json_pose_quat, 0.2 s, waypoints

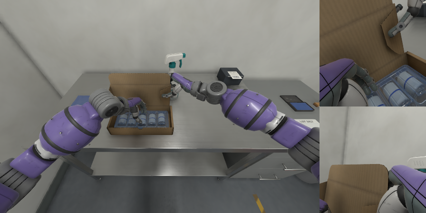R 594 -9 160, 10 78 -61, 72 37 59, 44, tips 15 18 124, 24 77 126, 6 77 125, -10 40 66. L 517 85 62, -1 -24 -97, -99 17 -3, 44, tips 15 -18 124, 24 -76 125, 6 -77 125, -10 -40 66. Base. Head 0 47. Camera 170 0 498, 68 0 -73, 0 -100 0
{"right": {"position": [0.594, -0.009, 0.160], "rotation": [0.130, -0.374, -0.816, -0.420], "gripper": 0.044, "thumb": [0.015, 0.018, 0.124], "index": [0.024, 0.077, 0.126], "middle": [0.006, 0.077, 0.125], "ring": [-0.010, 0.040, 0.066]}, "left": {"position": [0.517, 0.085, 0.062], "rotation": [0.085, 0.640, -0.758, 0.090], "gripper": 0.044, "thumb": [0.015, -0.018, 0.124], "index": [0.024, -0.076, 0.125], "middle": [0.006, -0.077, 0.125], "ring": [-0.010, -0.040, 0.066]}, "base": [0.000, 0.000, 0.000], "head": [0.001, 0.819]}

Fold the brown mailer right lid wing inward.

{"right": {"position": [0.595, -0.008, 0.160], "rotation": [0.129, -0.374, -0.816, -0.420], "gripper": 0.042, "thumb": [0.013, 0.020, 0.124], "index": [0.023, 0.076, 0.126]}, "left": {"position": [0.516, 0.085, 0.059], "rotation": [0.090, 0.640, -0.758, 0.085], "gripper": 0.043, "middle": [0.006, -0.076, 0.126]}}
